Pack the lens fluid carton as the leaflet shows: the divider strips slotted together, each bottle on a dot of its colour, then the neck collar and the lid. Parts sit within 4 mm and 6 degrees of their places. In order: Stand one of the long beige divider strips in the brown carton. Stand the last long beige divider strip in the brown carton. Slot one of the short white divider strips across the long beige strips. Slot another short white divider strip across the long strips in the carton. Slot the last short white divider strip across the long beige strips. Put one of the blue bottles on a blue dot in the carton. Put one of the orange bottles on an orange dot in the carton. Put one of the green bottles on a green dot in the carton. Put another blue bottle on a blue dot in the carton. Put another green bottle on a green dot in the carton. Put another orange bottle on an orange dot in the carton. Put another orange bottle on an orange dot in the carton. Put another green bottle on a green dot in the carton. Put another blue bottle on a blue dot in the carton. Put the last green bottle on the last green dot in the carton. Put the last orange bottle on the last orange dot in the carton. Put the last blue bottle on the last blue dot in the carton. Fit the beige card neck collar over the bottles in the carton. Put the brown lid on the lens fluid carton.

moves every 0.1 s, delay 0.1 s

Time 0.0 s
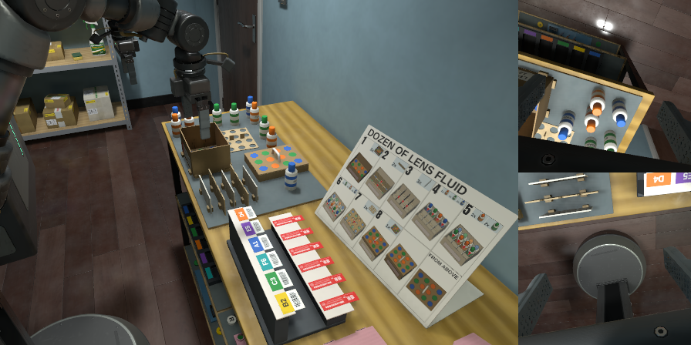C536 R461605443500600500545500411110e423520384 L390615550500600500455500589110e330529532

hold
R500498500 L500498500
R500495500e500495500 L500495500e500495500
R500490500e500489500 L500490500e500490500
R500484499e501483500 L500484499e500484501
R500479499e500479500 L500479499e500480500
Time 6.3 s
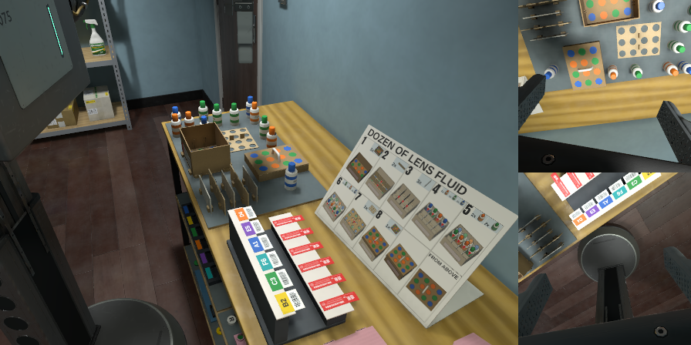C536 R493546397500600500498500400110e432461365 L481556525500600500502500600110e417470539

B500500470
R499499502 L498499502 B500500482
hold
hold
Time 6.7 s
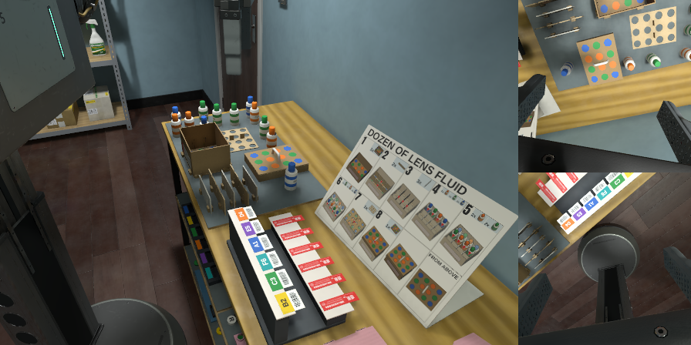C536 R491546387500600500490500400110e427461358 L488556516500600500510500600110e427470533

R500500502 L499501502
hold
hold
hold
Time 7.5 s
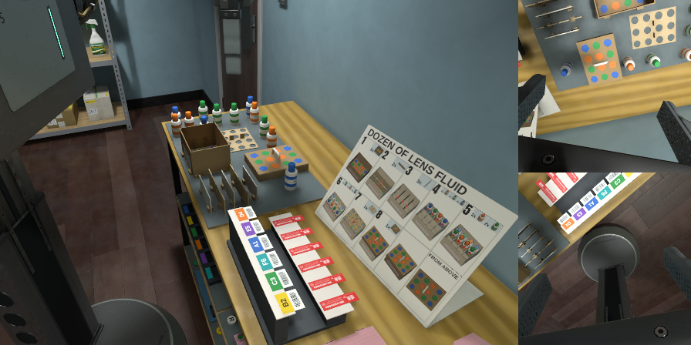C536 R491546388500600500490500400110e427461359 L488557516500600500510500600110e427470534

hold
hold
L499500501
L498500505500501499500
L496501511499503499500
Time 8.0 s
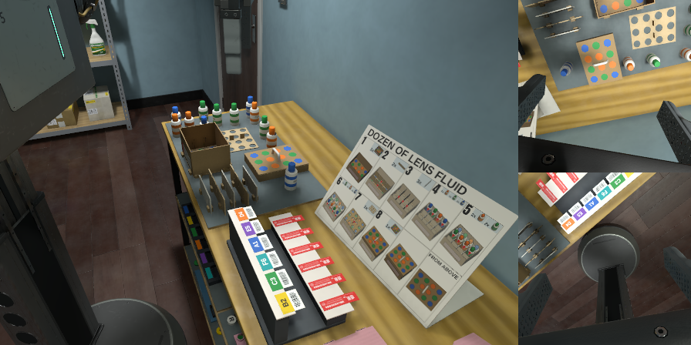C536 R491546388500600500490500400110e427461359 L488557517500600500510500600110e427470534

L493502517499504499500
L491503522498505498500
L489505526498507497500
L486507528497509497500
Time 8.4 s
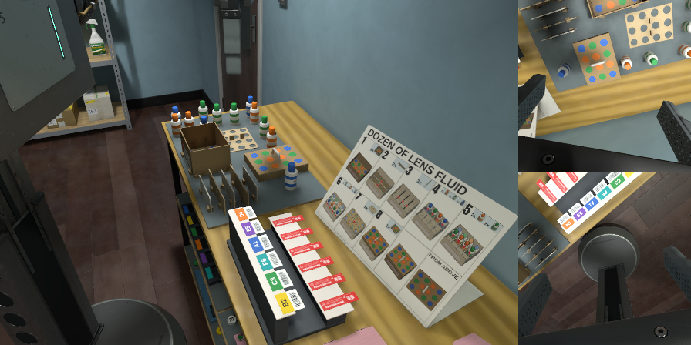C536 R491546388500600500490500400110e427461359 L486557523502600498515501599110e423472539

L483511531497511497500
L480516532496513497500e475521532
L478521531496514497500e474527534
L476527528495517497500e473532535
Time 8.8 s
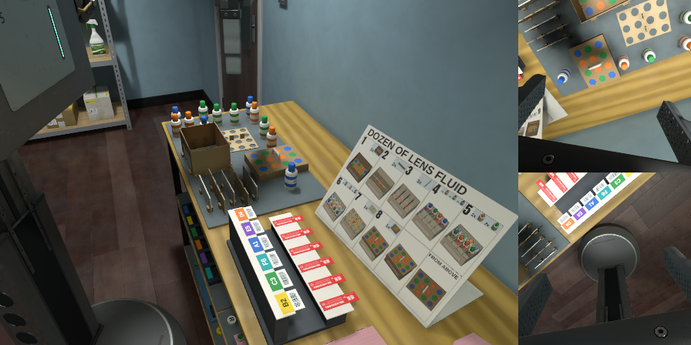C536 R491546388500600500490500400110e427461359 L480562535506600493529505596110e414477550

L476533524495519496500e473535533
L475539518494522495500e474541533
L476545510493525495500e476548532
L477551501492528494500e480555530
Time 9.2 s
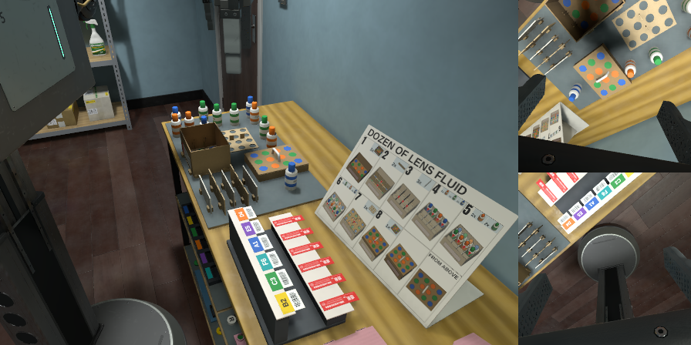C536 R491546388500600500490500400110e427461359 L470574545508598483553510584110e403492564

L480556490492531493500e485560527
L484558478491533491500e491566523
L488559465490537490500e500569518
L493557454490539488500e509568511
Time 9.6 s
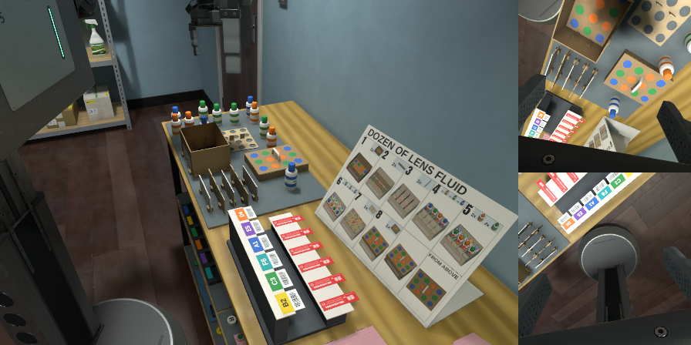C536 R491546388500600500490500400110e427461359 L462596542507595468583512554110e397515575

L497553442491543486500e520567505
L501545433491545484500e528564498
L502539426492549482500e539561491
L504531422492551479500e546551485
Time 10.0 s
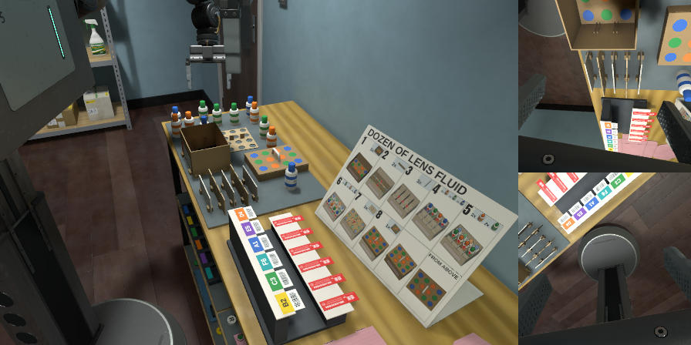C536 R491546388500600500490500400110e427461359 L460617521501588453600499499110e404542577

L502525422493553478500e553542479
L500517425494554477500e558532473
L498512428496556476500e562522468
L497507435497555475500e562512464
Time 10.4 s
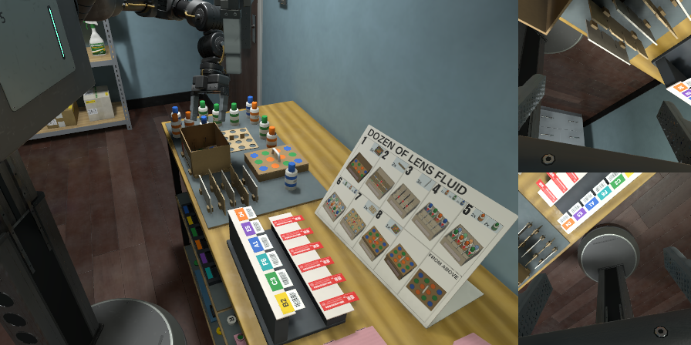C536 R491546388500600500490500400110e427461359 L460628491489584447570469436110e424560569

L496504443498556475500e561501461
L496502452500555475500e559494457
L496500462502554476500e555485456
L497500472503552478500e549479456
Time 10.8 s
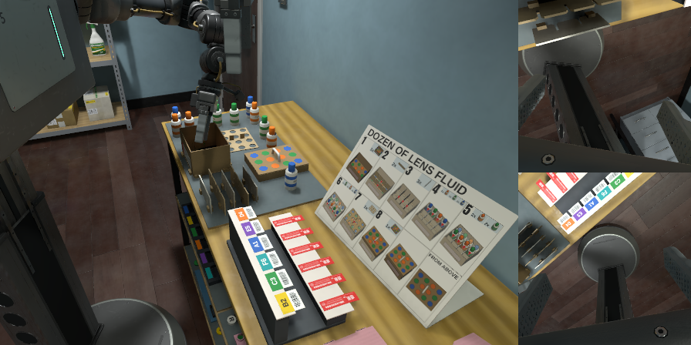C536 R491546388500600500490500400110e427461359 L458630467481588457494455411110e448562553

L499499481505550480500e544472457
L503499490506544482500e536469460
L506498498508537484500e529465465
L508497506509528487500e522465470
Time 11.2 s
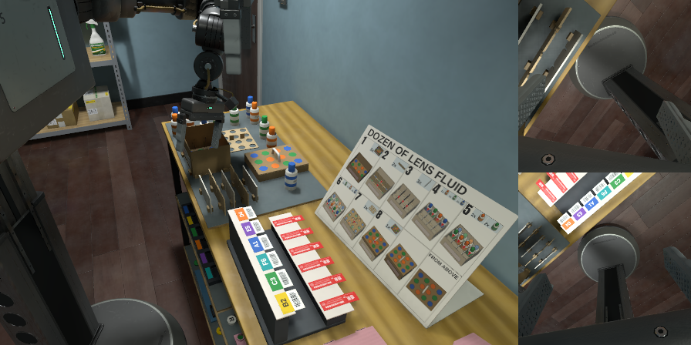C536 R491546388500600500490500400110e427461359 L458630459483595475429471436110e466552535

L509497511509520490500e516467477
L510496515508512493500e508471485
L511496517508507494500e506471488
L510497517507504495500e503477492
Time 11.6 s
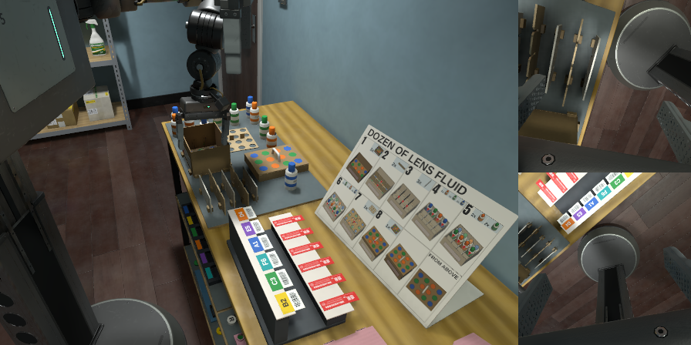C536 R491546388500600500490500400110e427461359 L462628462493599490409489459110e472539526

L509496514506502496500e502480494
L506497511505501497500e502484494
L505496508504501497500e502486494
L503498505e501491496
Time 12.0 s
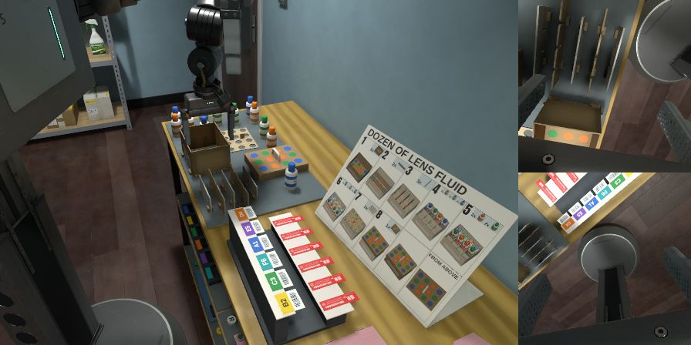C536 R491546388500600500490500400110e427461359 L465627468498600498407498463110e473531523

L502500503
hold
hold
hold
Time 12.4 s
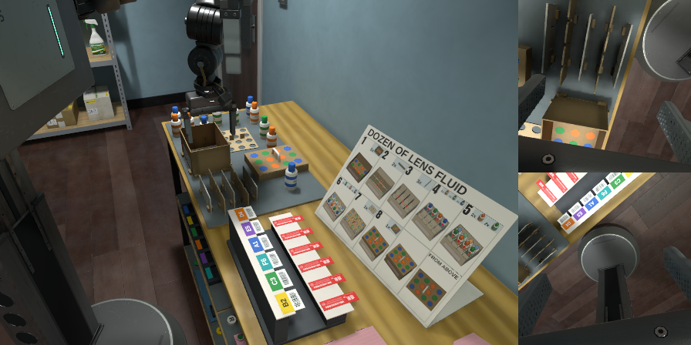C536 R491546388500600500490500400110e427461359 L467627470500600500407500463110e473529522

L499498500500500500460
L499493500500500500460
L500487500500500500460
L500485500500500500460
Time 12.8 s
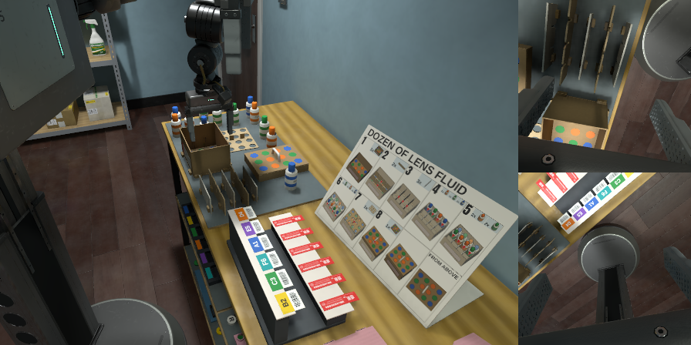C536 R491546388500600500490500400110e427461359 L466625470500600500407500463087e473528523

L500488500500500500460
L500496500500500500464
L500506500
L501520500
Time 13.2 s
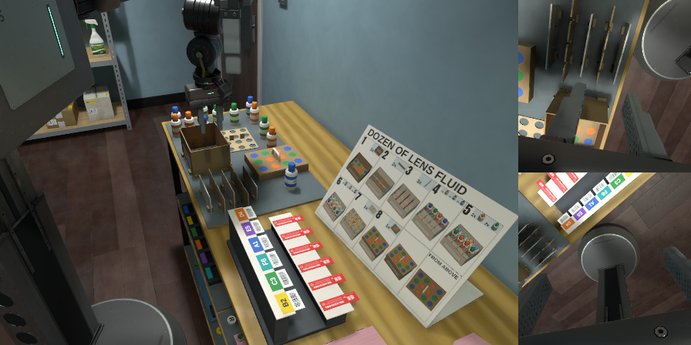C536 R491546388500600500490500400110e427461359 L466622470500600500407500463031e472524523

L501531499
L501540500
L500545500
Re500501500 L499547500e503536494
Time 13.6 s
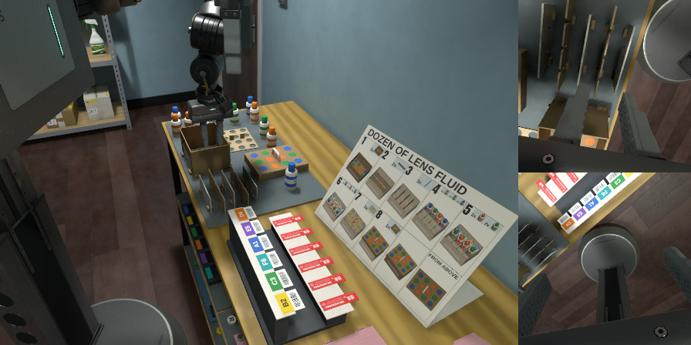C536 R491546388500600500490500400110e427461359 L467635469500600500407500463030e473534522

L499546500
L500542500
L500537500
L500525500
